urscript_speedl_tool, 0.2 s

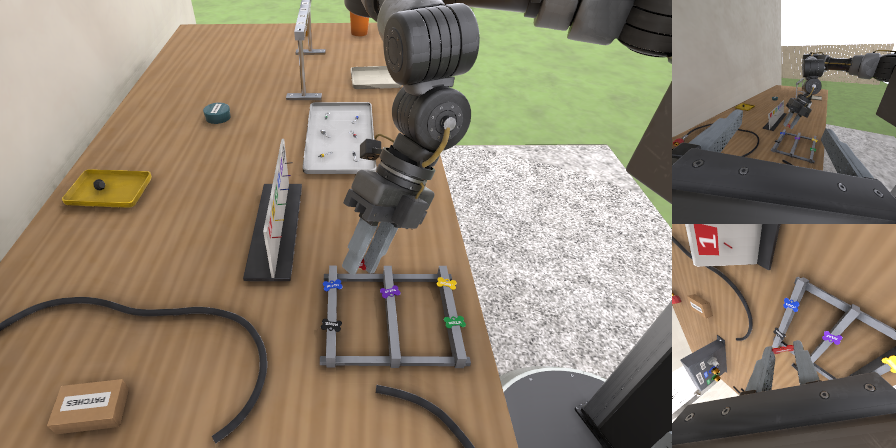R 27 445 398, -38 85 -36, 70 52 49, 27. L 117 233 64, -33 7 94, 93 22 31, 110. Base. Camera 547, -1 69 73, 100 2 0

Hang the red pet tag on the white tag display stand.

speedl(in_tool([0.079, -0.006, -0.001, -0.03, 0.38, -0.84]), a=5) # right
rq_move(206) # right
speedl(in_tool([0.000, 0.000, 0.000, 0.00, 0.00, 0.00]), a=5) # left
rq_move(0) # left
set_base([0.000, 0.000, 0.00])
